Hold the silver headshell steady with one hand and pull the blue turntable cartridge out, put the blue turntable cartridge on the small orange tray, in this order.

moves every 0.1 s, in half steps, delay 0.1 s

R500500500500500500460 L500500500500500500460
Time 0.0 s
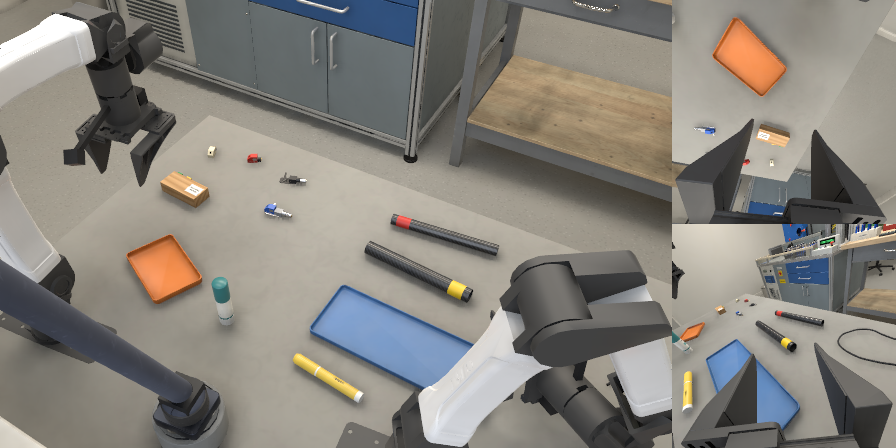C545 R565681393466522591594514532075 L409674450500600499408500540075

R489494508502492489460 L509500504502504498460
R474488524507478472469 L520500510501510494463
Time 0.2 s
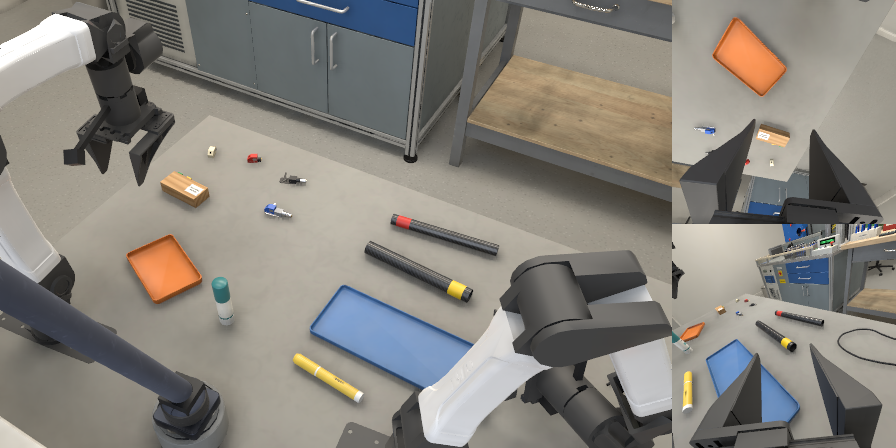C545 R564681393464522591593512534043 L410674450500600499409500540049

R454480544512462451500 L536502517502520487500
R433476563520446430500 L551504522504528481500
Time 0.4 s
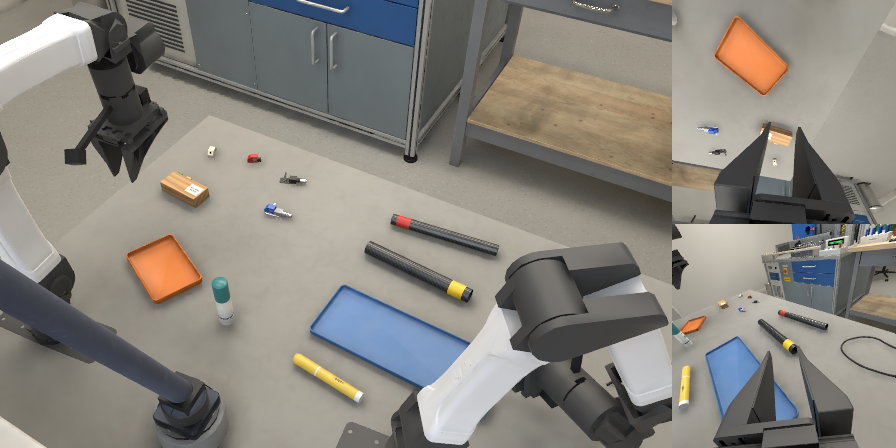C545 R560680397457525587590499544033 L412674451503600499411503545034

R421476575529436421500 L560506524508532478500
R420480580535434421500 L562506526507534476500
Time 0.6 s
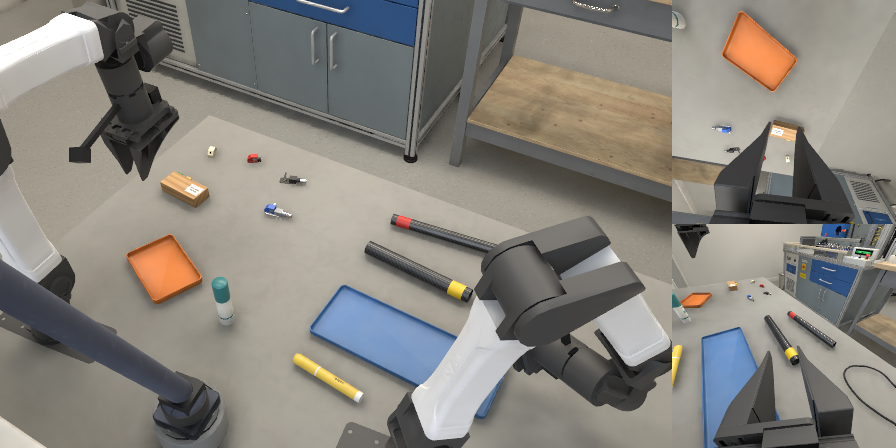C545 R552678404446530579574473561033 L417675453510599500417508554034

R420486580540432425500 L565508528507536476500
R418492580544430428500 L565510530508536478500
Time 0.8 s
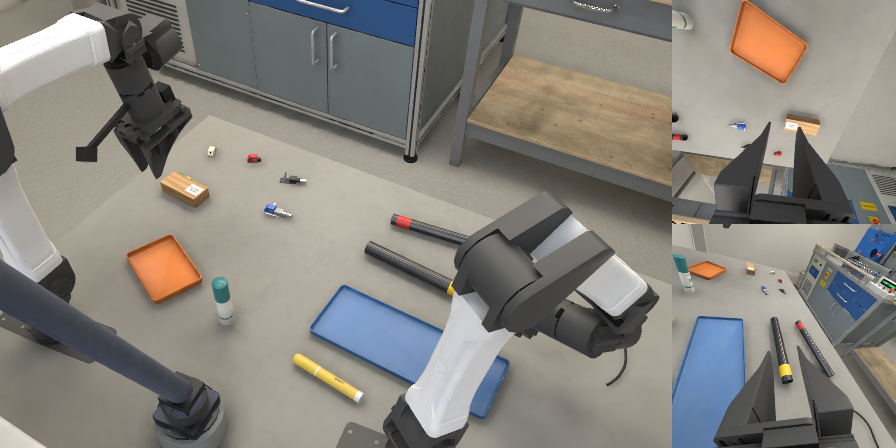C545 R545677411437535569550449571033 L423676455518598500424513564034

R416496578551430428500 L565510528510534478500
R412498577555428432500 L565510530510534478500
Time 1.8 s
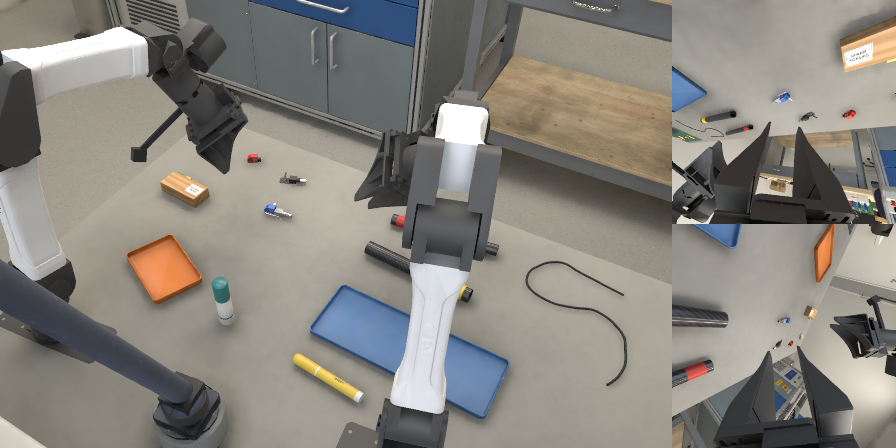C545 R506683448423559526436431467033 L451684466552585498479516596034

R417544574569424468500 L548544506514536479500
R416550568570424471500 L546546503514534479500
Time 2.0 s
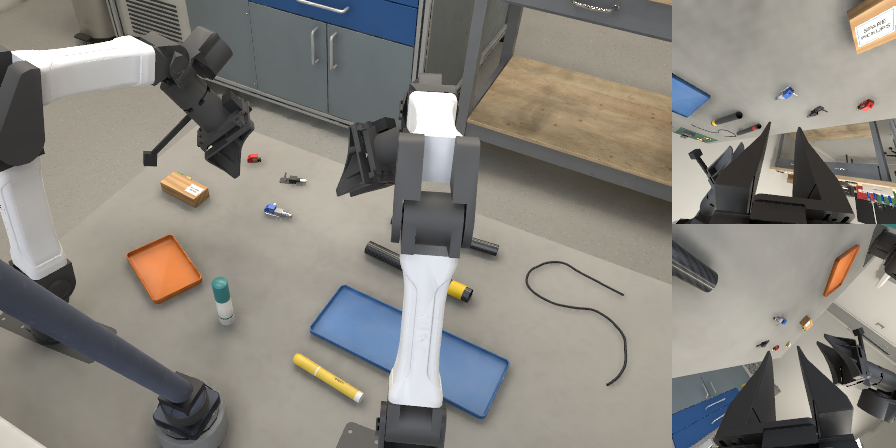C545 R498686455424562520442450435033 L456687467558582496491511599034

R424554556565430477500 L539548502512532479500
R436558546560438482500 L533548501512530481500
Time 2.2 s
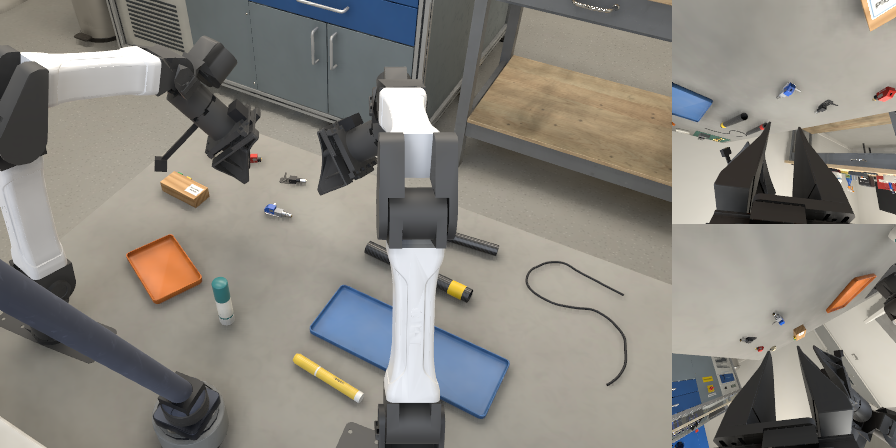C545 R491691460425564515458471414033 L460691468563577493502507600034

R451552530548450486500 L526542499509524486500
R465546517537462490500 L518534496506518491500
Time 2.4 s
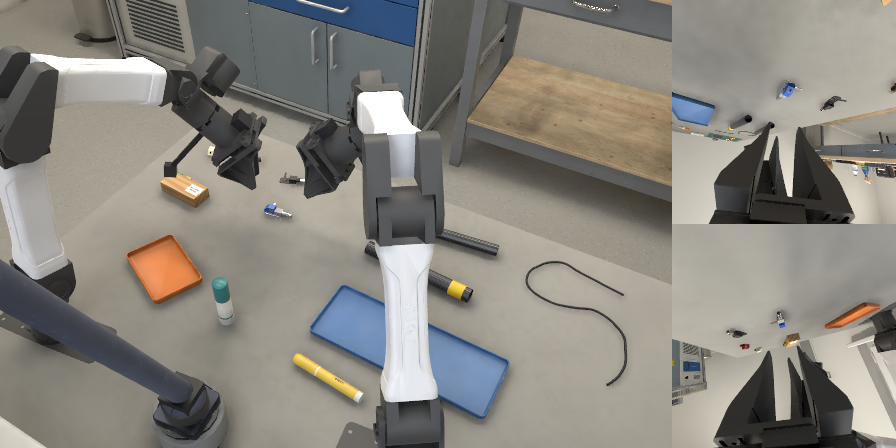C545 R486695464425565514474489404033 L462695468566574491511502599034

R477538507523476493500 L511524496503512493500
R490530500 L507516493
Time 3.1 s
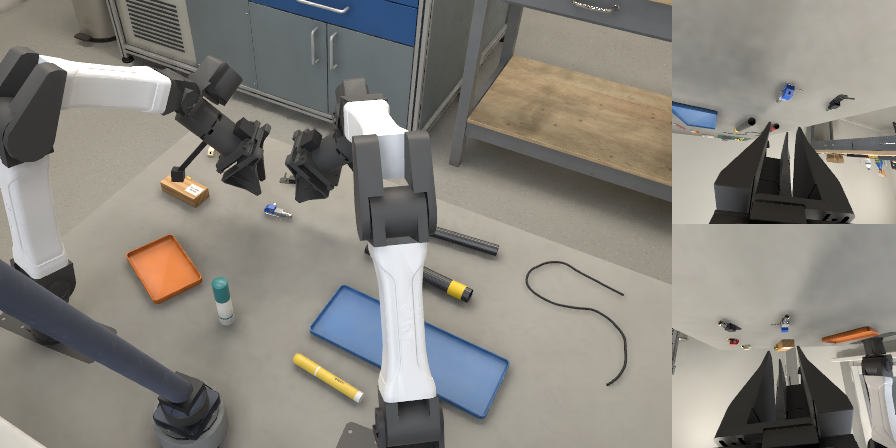C545 R483698465425565513483500401033 L464697468568573490515499599034

R484548499492500500500 L506550491490502502500
R475548507492498502500 L510556490488504502500
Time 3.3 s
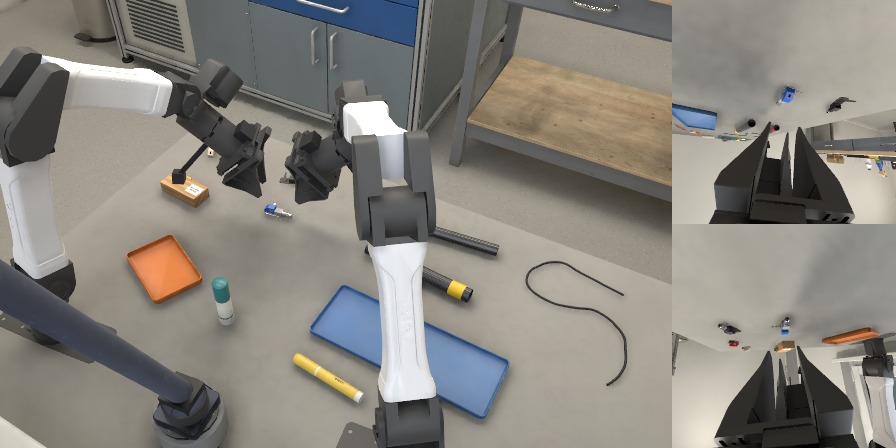C545 R482701465425565512483498401033 L464700468568573489516501599034

R473546510 L510554490488502502500
R475544509492500502500 L508550490488502502500
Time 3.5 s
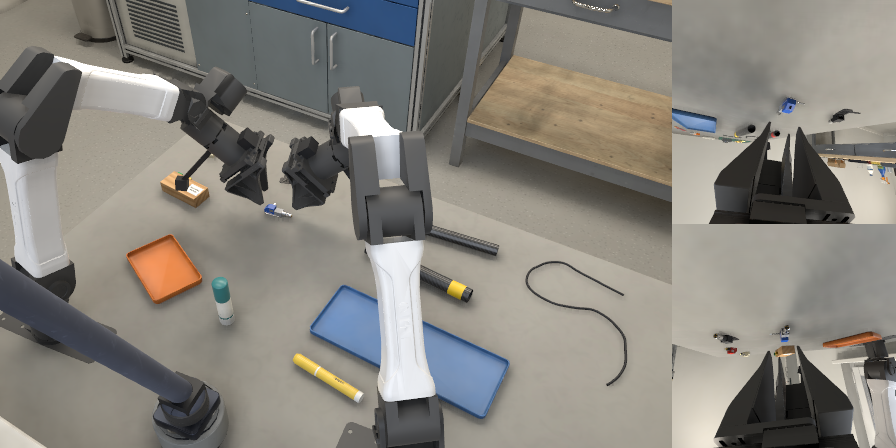C545 R480705465425565510484496401033 L465705467567573486517504599034

R482540502492500502500 L504540491
R487540497494500501500 L504532491494502501500
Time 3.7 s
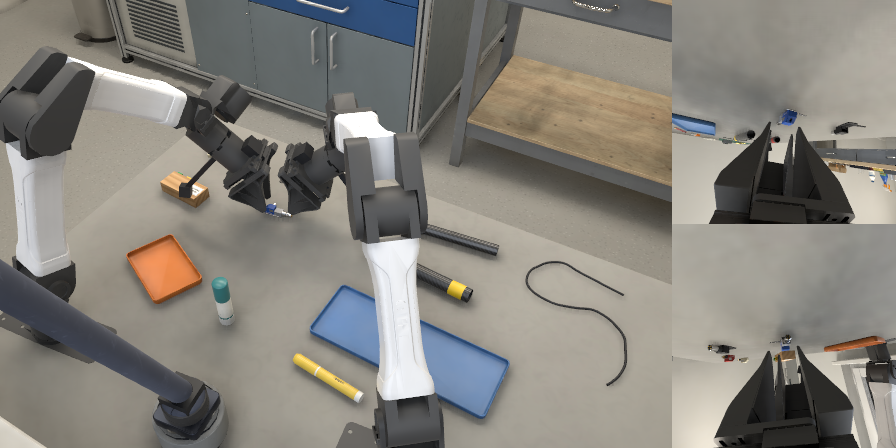C545 R478709466425565508484494402033 L466709467566573483517507598034

R491532494496500501500 L503522493
L503516493
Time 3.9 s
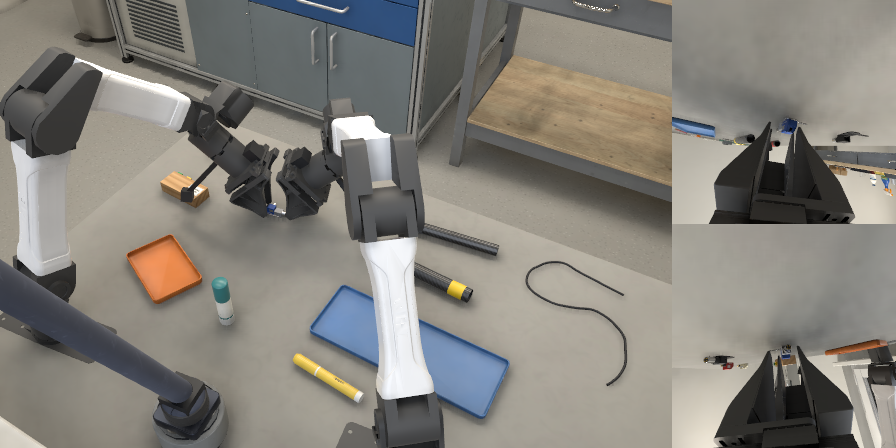C545 R478711466425565508484493402033 L466710467566573483517508598034

hold
hold
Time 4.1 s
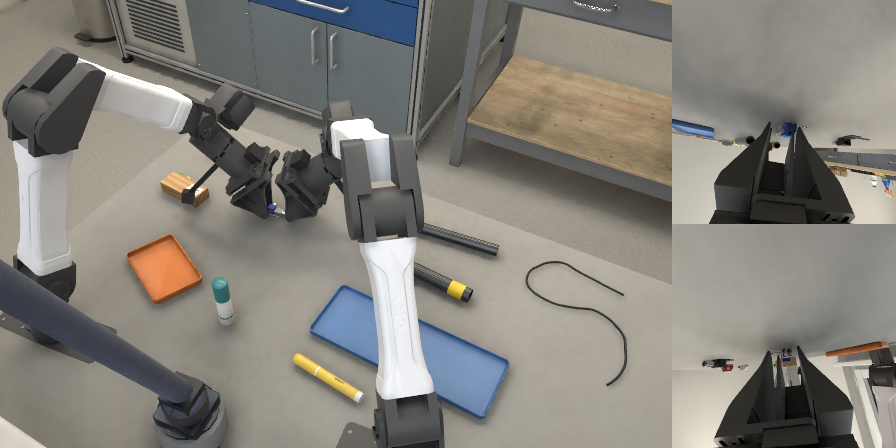C545 R477711466425565508484493402033 L466711467566573483517508598034

R496516493494498501492 L500500500498500500500
L501494506500500498493
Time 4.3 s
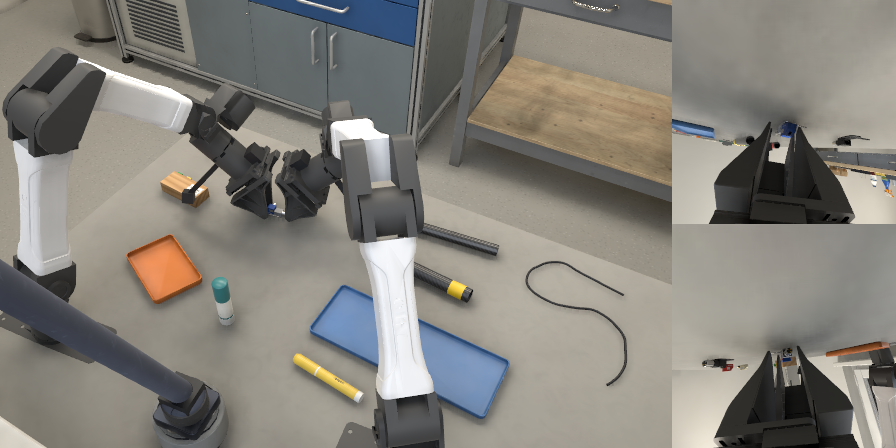C545 R477712466425565508484493402033 L466711467566573483517508598034

L503492505
R497516495496500499493 L503494505502502498493
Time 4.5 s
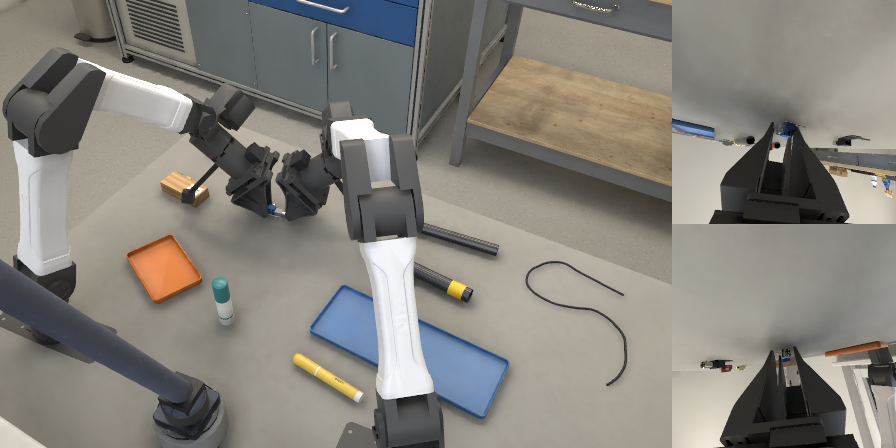C545 R477712465424565507484493402025 L466711467566573483517508598027

L503494505
R497516496496500499493 L503494504502500498493
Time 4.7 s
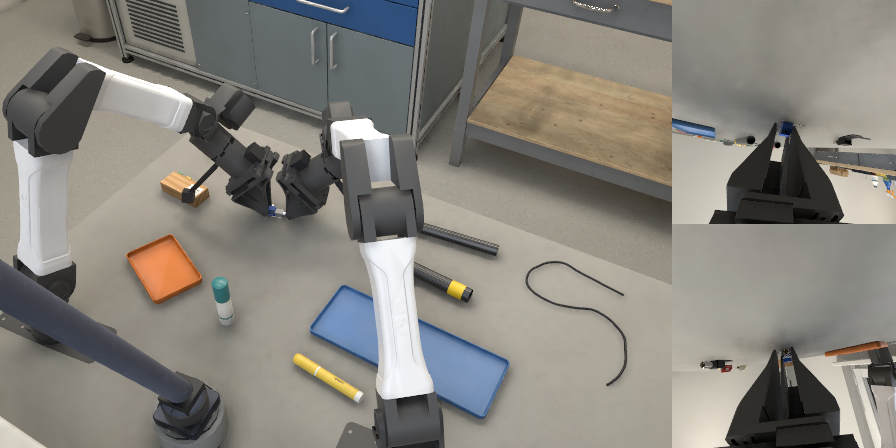C545 R477711465424565507484492402018 L466711467566573483517507598020

hold
R497516496498500500496 L503496505500500498495
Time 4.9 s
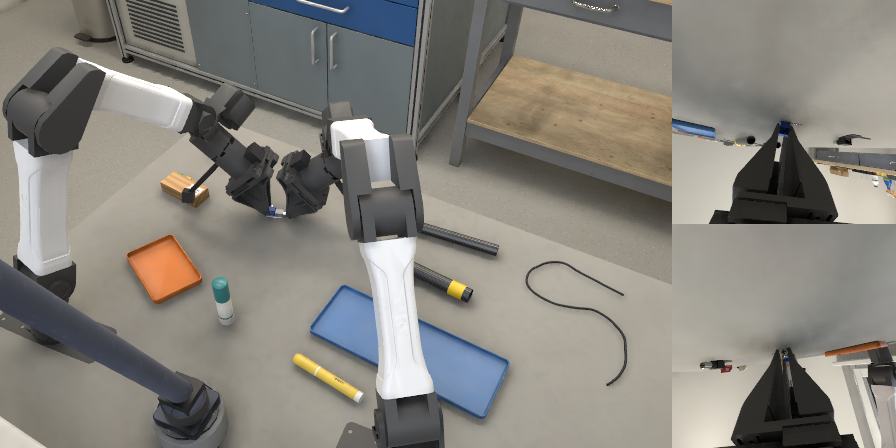C545 R477712465424565507484492402011 L466711467566573483517507598013

hold
R497516496498500498497
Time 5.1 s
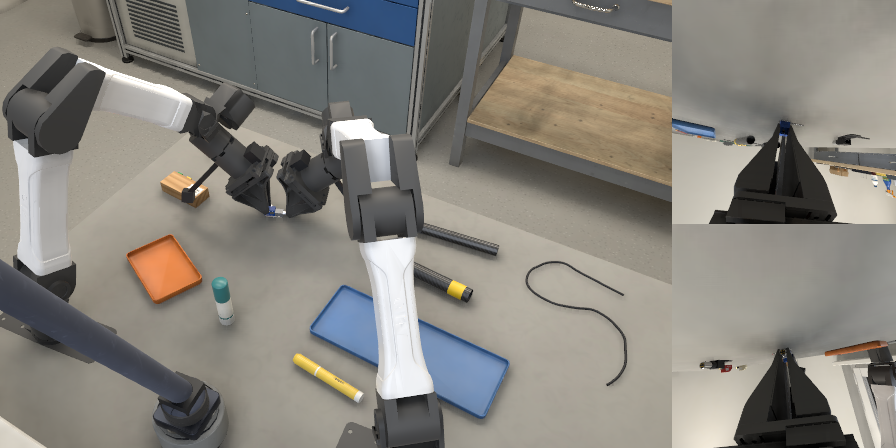C545 R477711465424564507484492402008 L465711467566573483517508598011

hold
L505496503502500498496
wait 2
R520532490492504489500 L496500503500498502500
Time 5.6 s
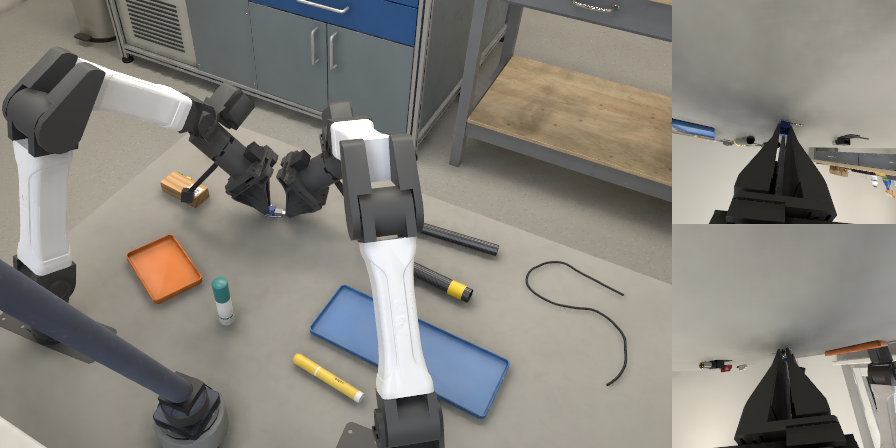C545 R478712466425565508483492402007 L465711468566574484516507598011

R542550485486508482500 L488504500499496504500
R552566475481510477500 L474508503498494511500
R565578468476510472500 L460514506499490515500
R572586465474512471500 L451516508498488519500
R576590462471512469500 L442516508496486521500
R578590462 L435514509495486526500
L426512509495484527500
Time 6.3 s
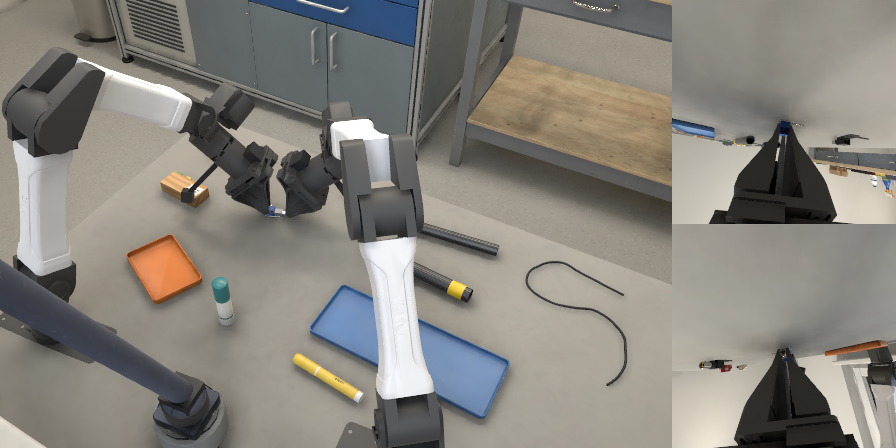C545 R478712466425565508483492402007 L465711468565574484516508598011

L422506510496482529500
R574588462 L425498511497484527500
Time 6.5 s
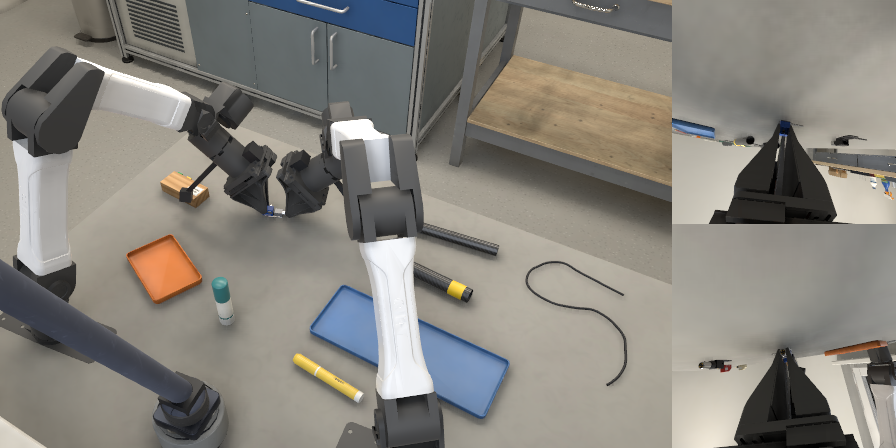C545 R478712466425565508483492402007 L461711469563576485513509599011

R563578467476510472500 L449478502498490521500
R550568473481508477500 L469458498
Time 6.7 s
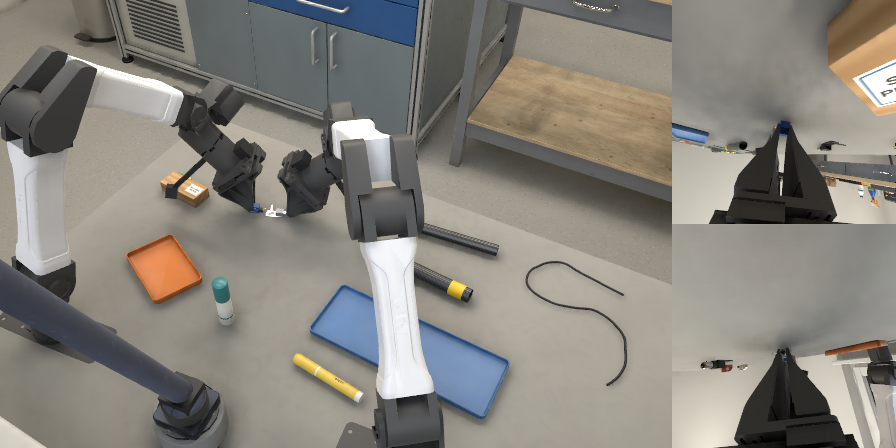C545 R479712466425565508482492402007 L455710470558580487507511599011

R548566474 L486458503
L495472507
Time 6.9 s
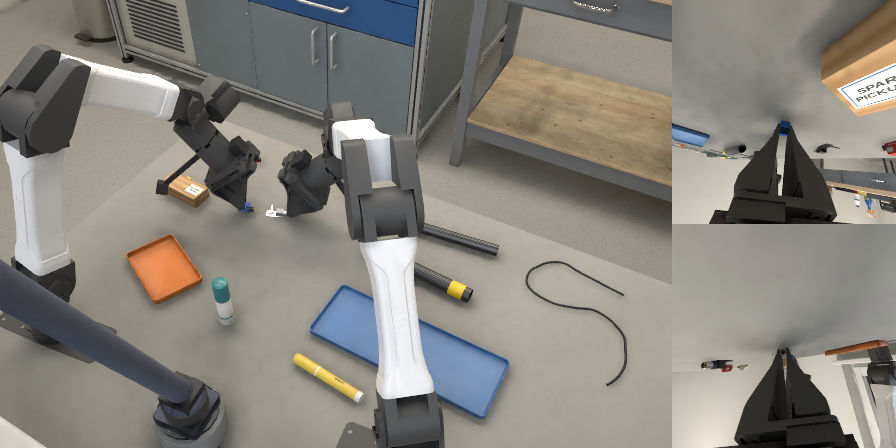C545 R479712466424565508483492402007 L453707469555582486506513599012

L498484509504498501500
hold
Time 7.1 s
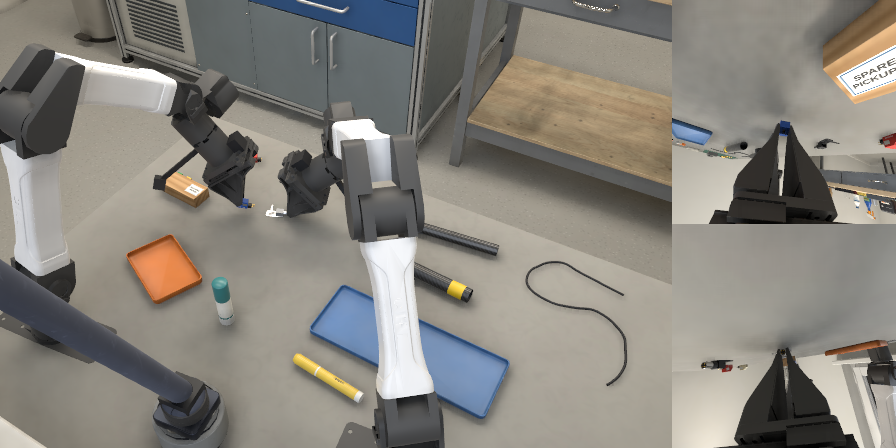C545 R479712466424565508483492402007 L453706469555583486506513599012

R546564476481508479500 L497484507
R534552479486506482500 L494472501504502497500
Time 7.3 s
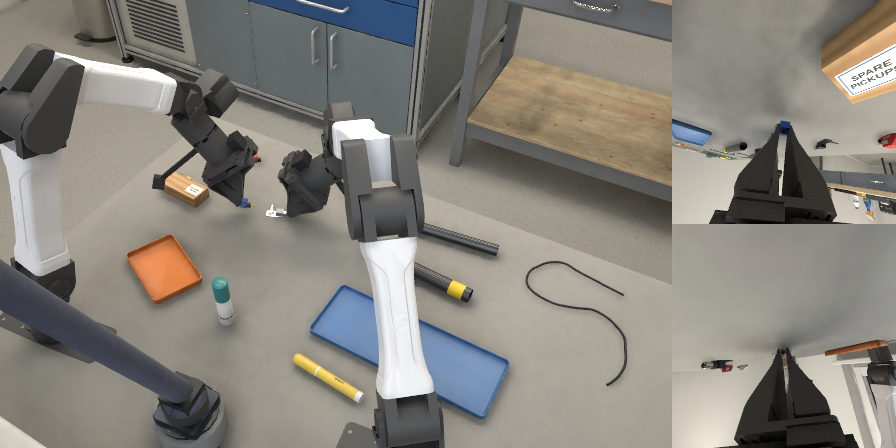C545 R479712466424565508483492402007 L452706469554583486505513599011

R519536484490502490500 L488456492505504493500
R504518491495500495500 L472448473504508491500
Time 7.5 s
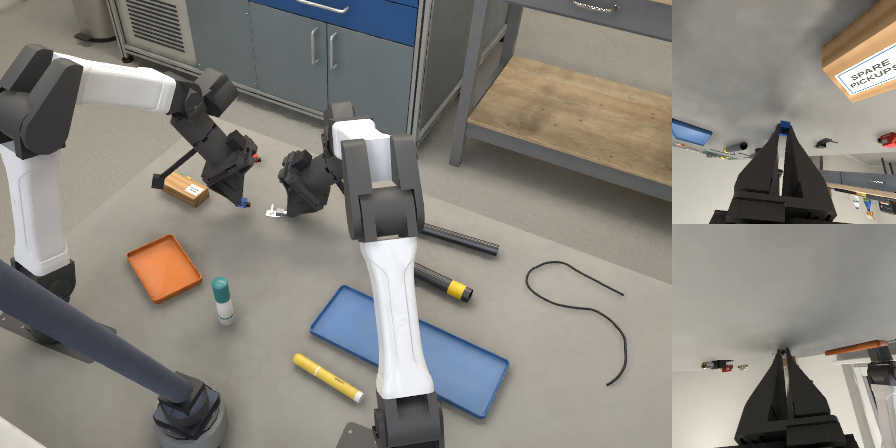C545 R478712466424565508483492402007 L452705468554583486507513599011

R493504497500498498523 L457450450503512487500
R494502499500498500500 L442462428500514488500
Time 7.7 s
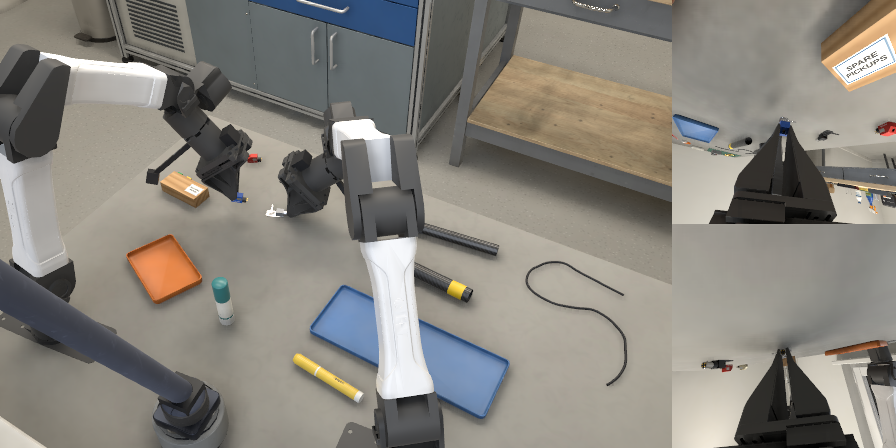C545 R478711465424564508484492402007 L449699466557581486510510599011

L438472419498514488500
L436484419498512490500
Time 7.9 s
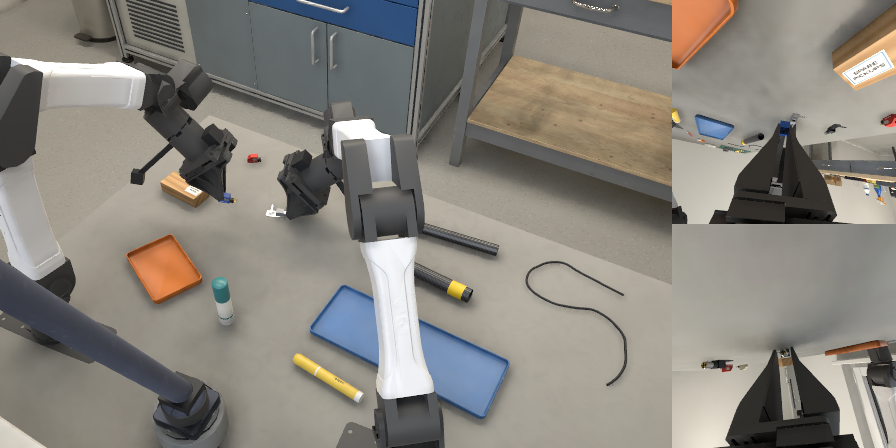C545 R477711465424564507484492402030 L443696459559579484515509598011

R498496500 L432492418498512490500
R504478501 L432498418498514488500
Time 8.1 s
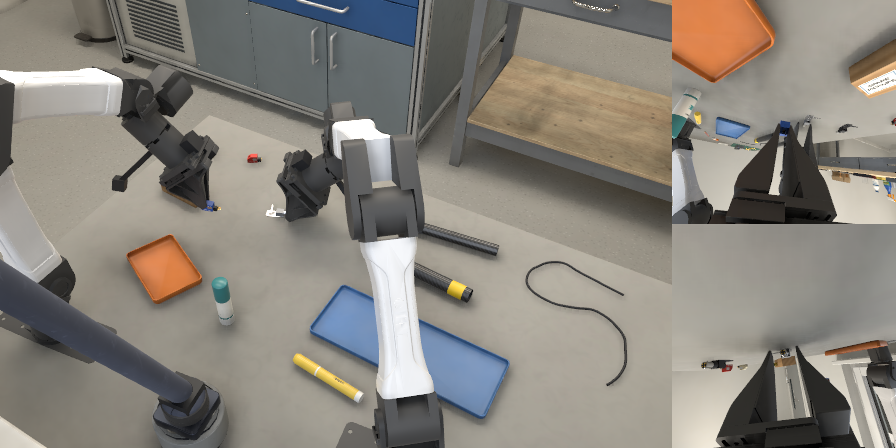C545 R477711465424564508484492402030 L437695451561577481519509598011

R510454500 L436500415500514488500
R520426500 L446506425500512488500
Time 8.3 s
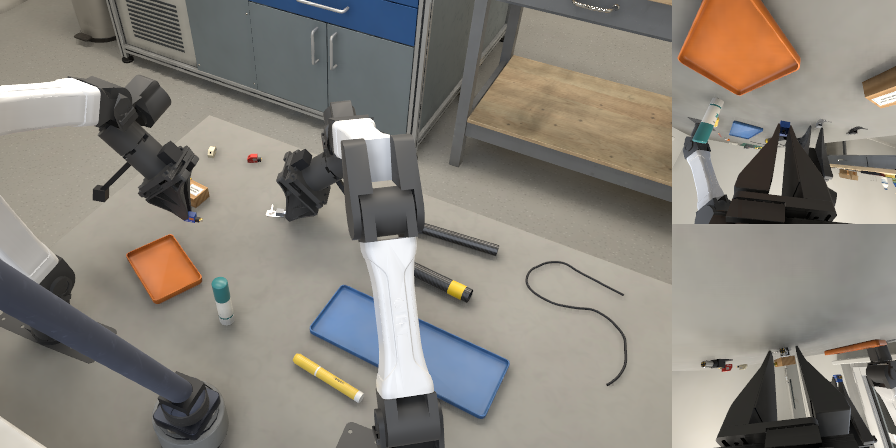C545 R478710465424564507484492402030 L430695444563575478524508597011

R535402499 L459510437498510490500
R543394499 L472516453496508493500
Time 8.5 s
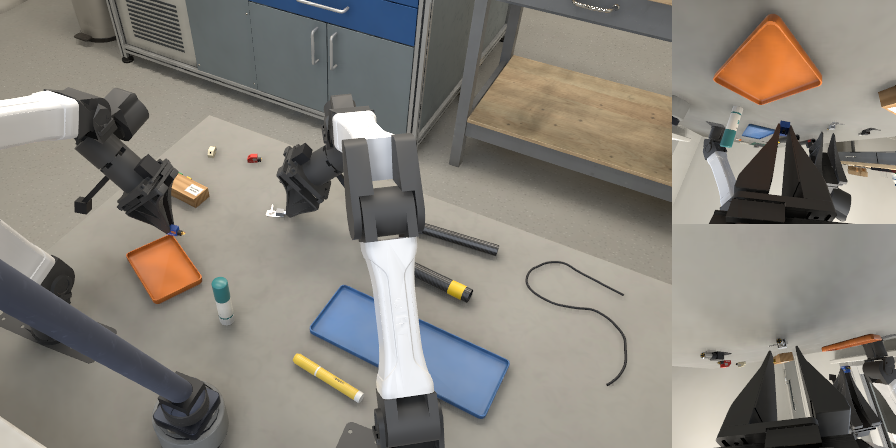C545 R480704465424565505484490402030 L425695437565572476528506596011

R543400499 L480518463497506495500
R532422498 L489512478
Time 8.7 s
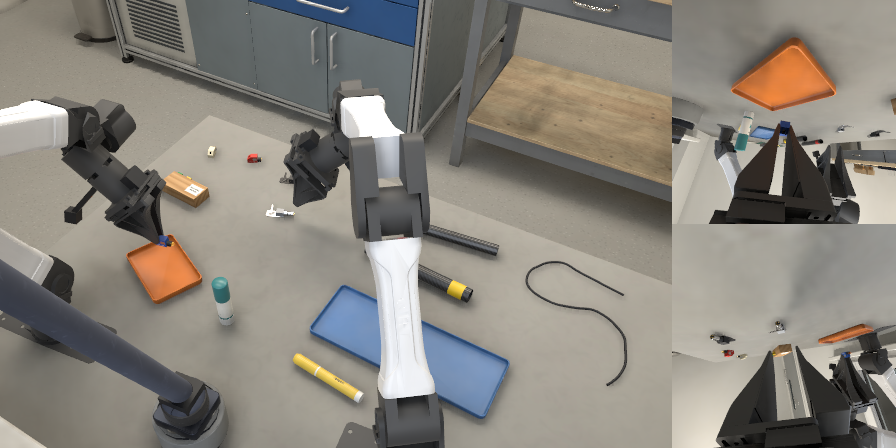C545 R484696464424565505484489402030 L423697434565571474531506595011

R524436497
R512450500
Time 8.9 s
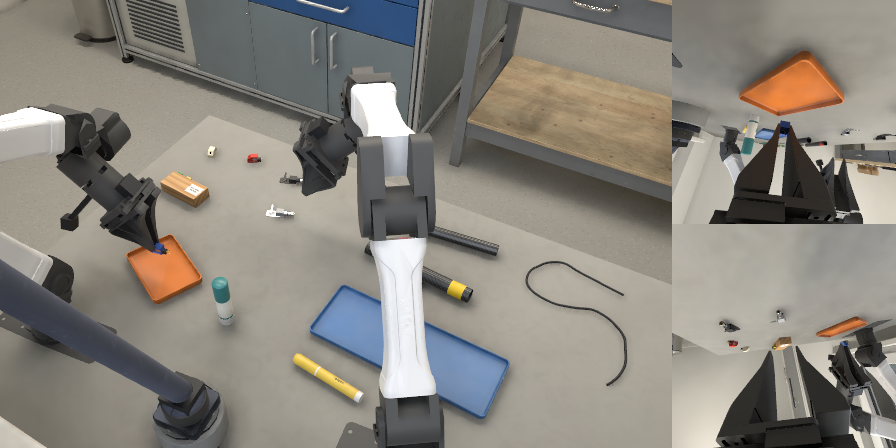C545 R487692464424565505484489402030 L422698432565571474532506595011

hold
hold
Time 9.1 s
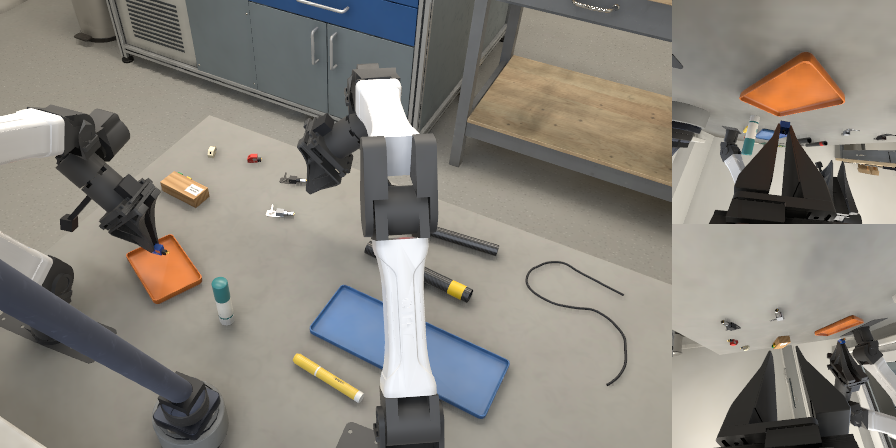C545 R488691463424565505484488402030 L422698432565571474532506595011

hold
L501524496
L501546496498502498500
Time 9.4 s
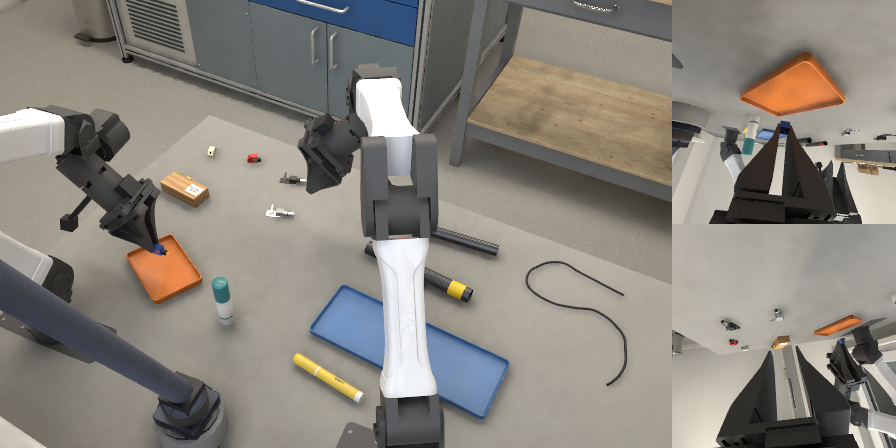C545 R488691463424565505484488402030 L422698432565571474532506595011

L501554496496502499500
L502544498
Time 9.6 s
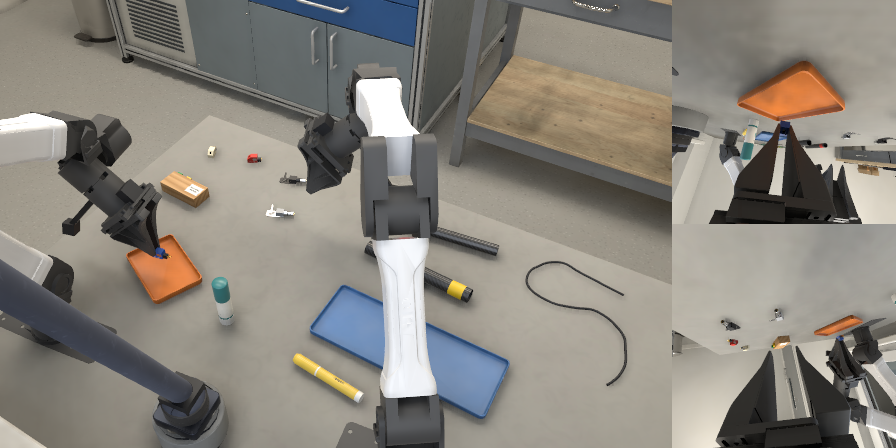C545 R488691463424565505484489402030 L422704432565571473532507594011

L502532498
L501524496
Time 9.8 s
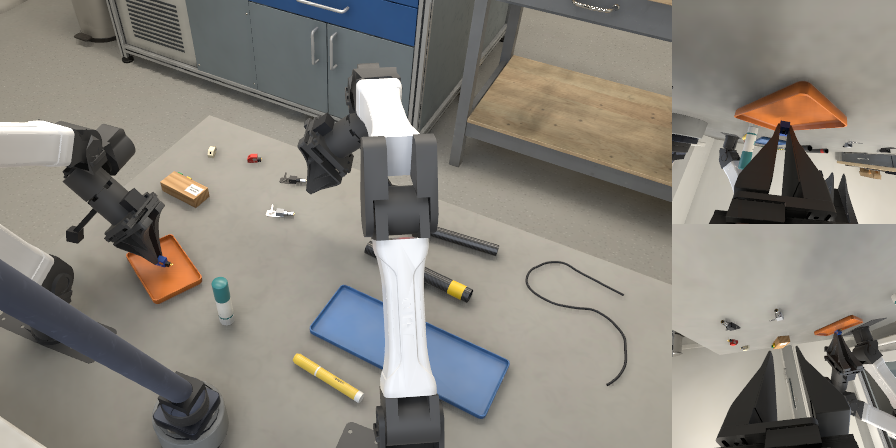C545 R488691463424565505484489402030 L422707432565571472532507594011

L499516496
hold
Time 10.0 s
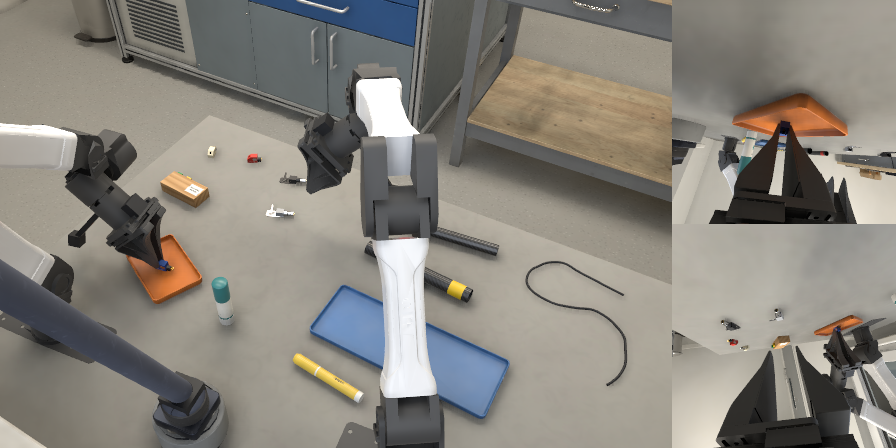C545 R488691463424565505484489402030 L422709432565571472532507594011

hold
L499508496498502500519
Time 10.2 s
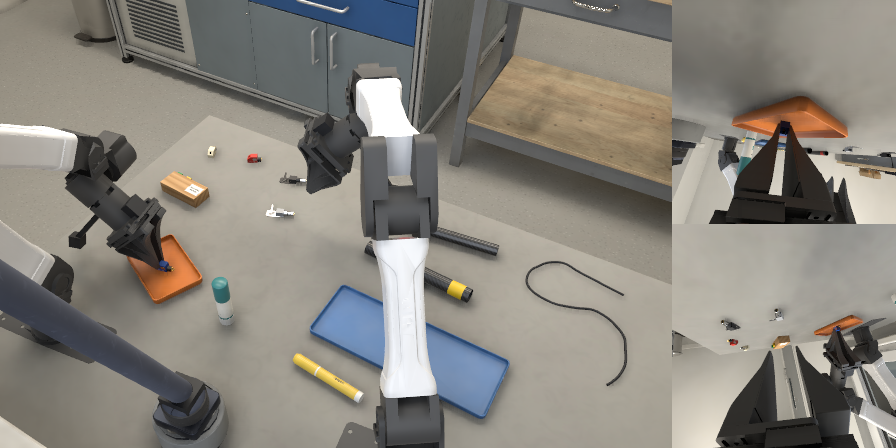C545 R488691463424565505484489402030 L422709432566570473532507594011

hold
hold
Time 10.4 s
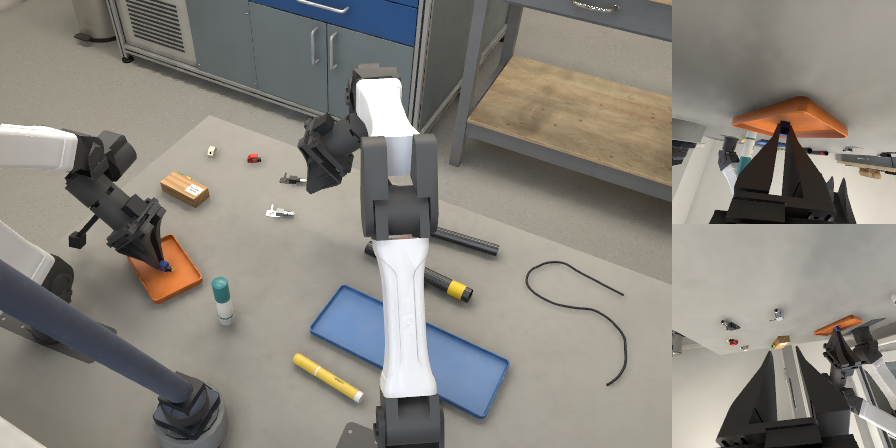C545 R488691463424565505484489402030 L422709432565570472533507594029

L500504498
L500500498
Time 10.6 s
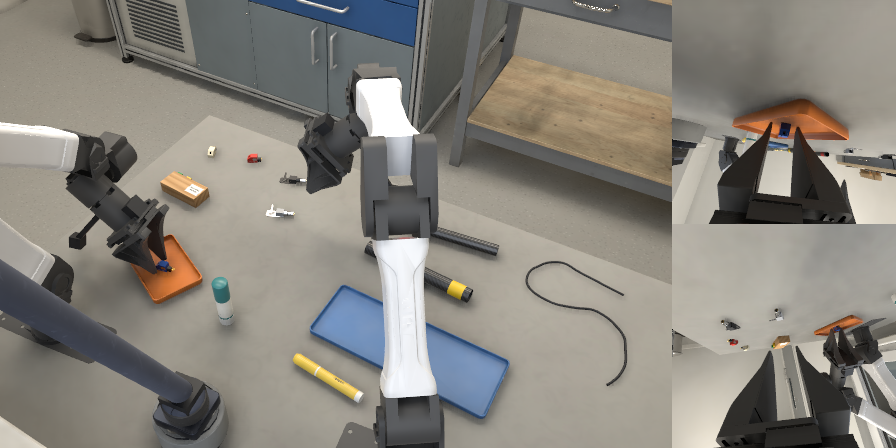C545 R488691463424565505484489402030 L422709432565570471533508594030

L496482501
L493458504
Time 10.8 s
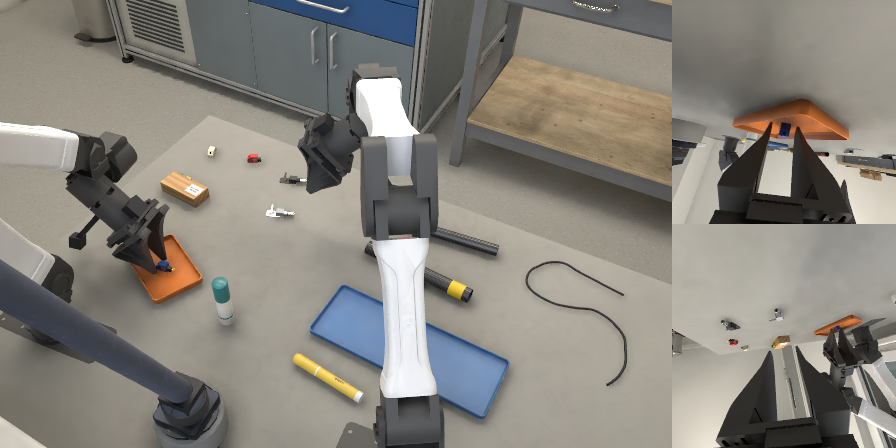C545 R488691463424565505484489402030 L422709431565570471533509594030

L484426511
L475408517
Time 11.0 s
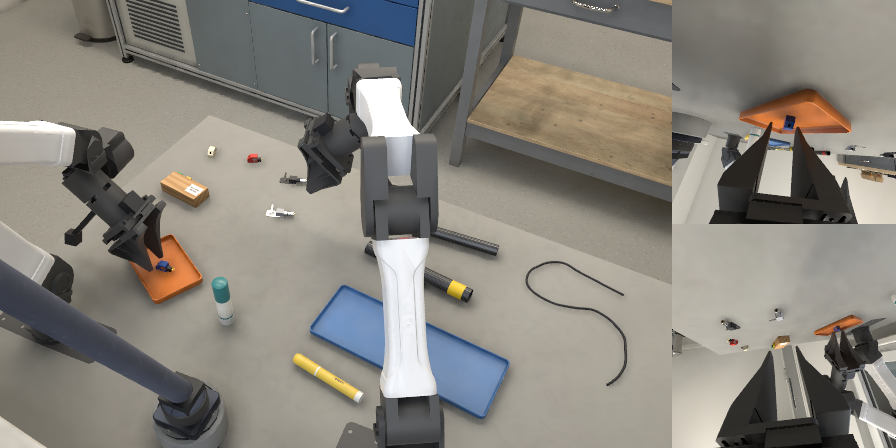C545 R488691463424565505484489402030 L420703432565570470533509594030

L467408519
L465422517
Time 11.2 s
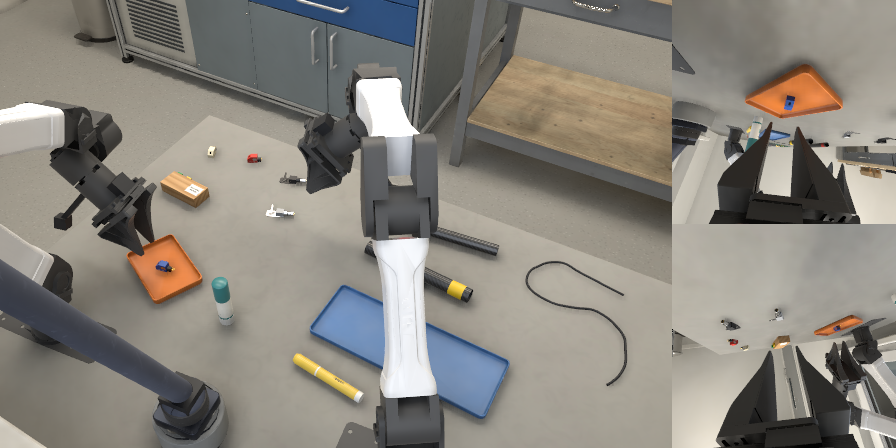C545 R488691463424565505484489402030 L417694433565570471533508594030

L470442514
L476458513500500500500
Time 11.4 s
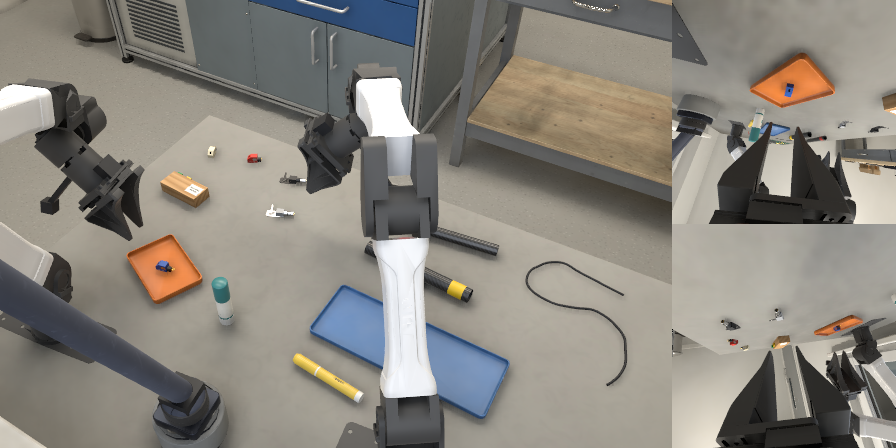C545 R488691463424565505484489402030 L414687435566570471533508594030

L486476509
hold
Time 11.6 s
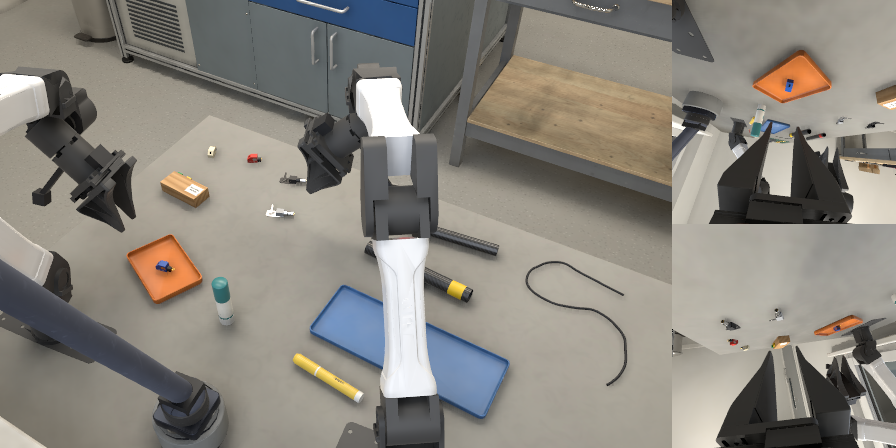C545 R488691463424565505484489402030 L413685435566569471532508594030

hold
hold
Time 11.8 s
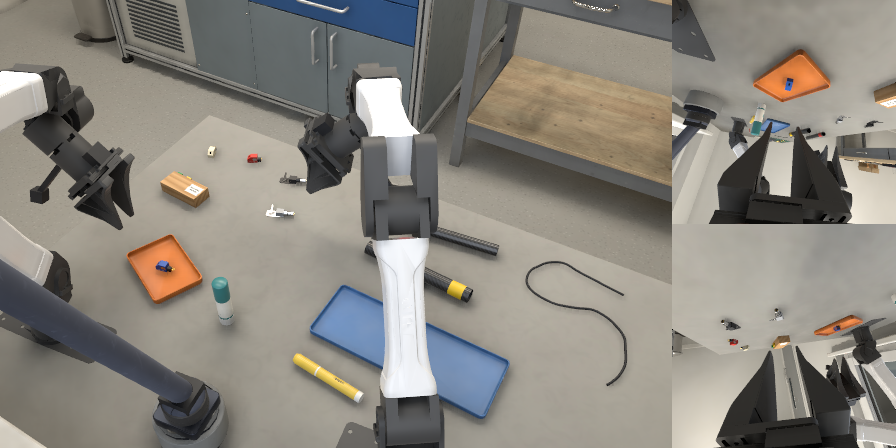C545 R488691463424565505484489402030 L413685435566569471532508594030

hold
hold
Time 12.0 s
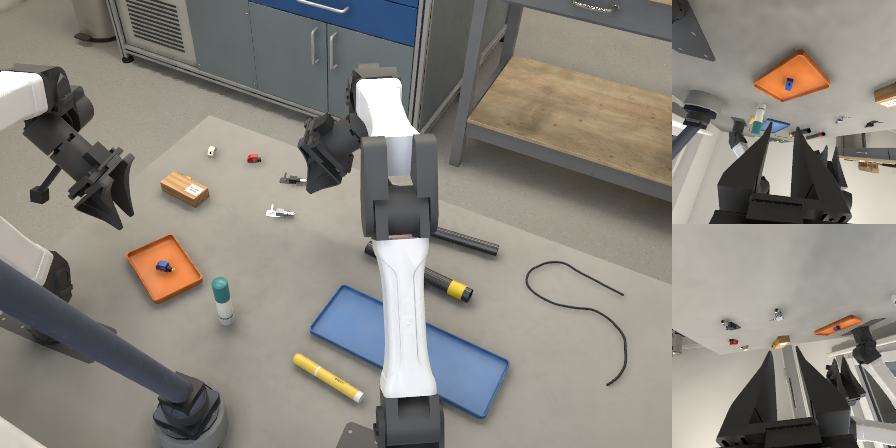C545 R488691463424565505484489402030 L413685435566569471532508594030

hold
hold
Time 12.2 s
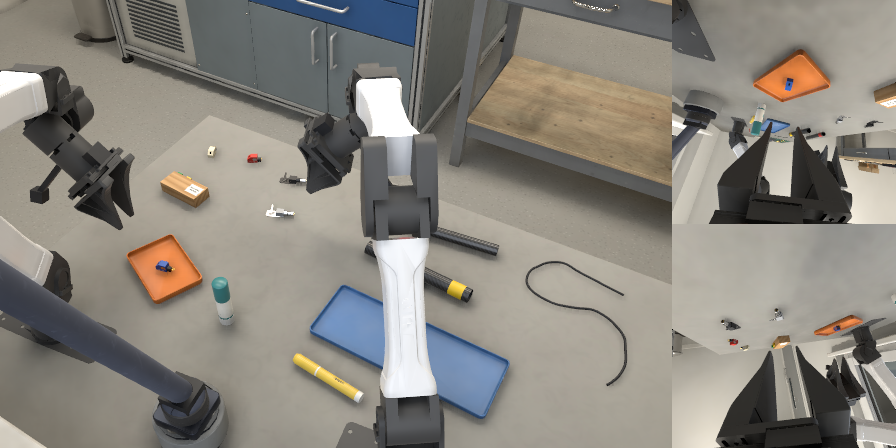C545 R488691463424565505484489402030 L413685435566569471532508594030

hold
hold
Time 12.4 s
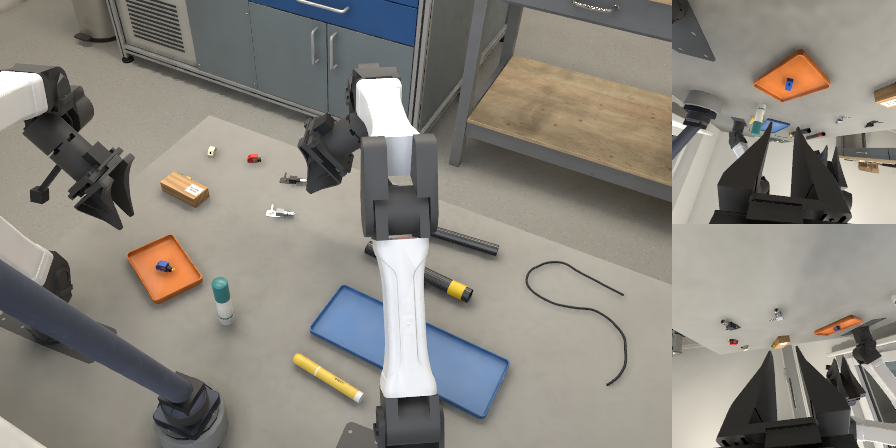C545 R488691463424565505484489402030 L413685435566569471532508594030

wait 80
R500470502
hold
R500474502
hold
hold
hold
hold
hold
hold
hold
hold
hold
hold
hold
hold
hold
hold
hold
hold
hold
hold
hold
hold
hold
hold
hold
hold
hold
hold
hold
hold
hold
hold
hold
hold
hold
hold
hold
hold
hold
hold
hold
hold
hold
hold
hold
hold
hold
hold
hold
hold
hold
hold
hold
hold
hold
hold
hold
hold
hold
hold
hold
hold
hold
done
